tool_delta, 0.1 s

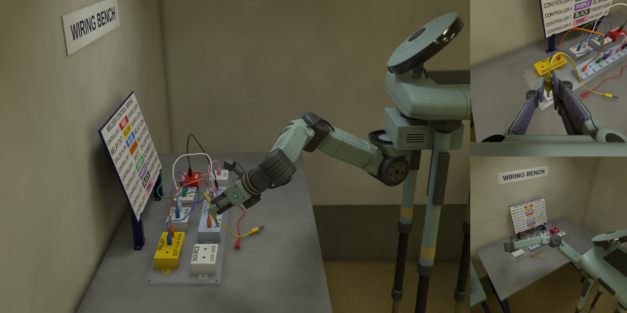R -72 656 1276, -64 64 43, 55 -1 84, 14. Base. Camera 877, -1 37 93, 100 3 0

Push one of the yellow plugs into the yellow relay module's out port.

R518483534500527499486 B500500500
